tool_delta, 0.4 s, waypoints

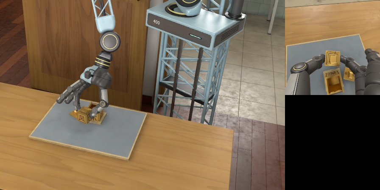R -154 901 1224, -28 85 -45, -88 -4 47, 38, tips 0 -31 175, 30 105 171, 0 30 177, -30 105 171. Camera 1005, 4 55 83, 100 -7 0

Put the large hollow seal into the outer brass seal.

R444514439510501484485t500529489i500493504m500457480r500494504
